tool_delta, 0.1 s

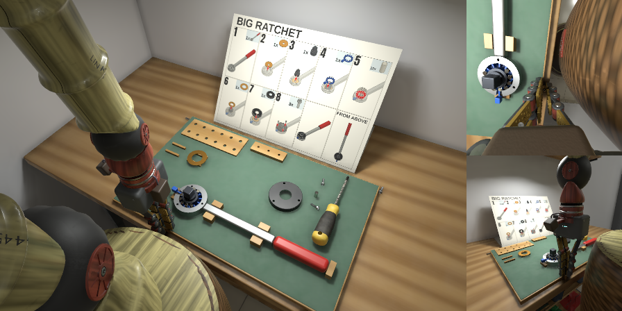R -194 621 352, 1 100 -1, -36 0 -93, 6. Camera 654, -4 75 66, 100 6 0

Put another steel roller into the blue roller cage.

R500500491500500500498
